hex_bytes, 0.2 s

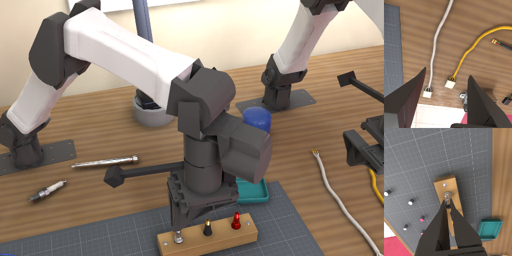R -31 575 468, -1 100 1, -25 -1 97, 9. L 314 537 590, 2 100 0, 96 -2 28, 75. Camera 647, 0 62 78, 100 1 0

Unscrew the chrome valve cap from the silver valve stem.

7FE7EF8008147EC29EFFF800800800800800800000
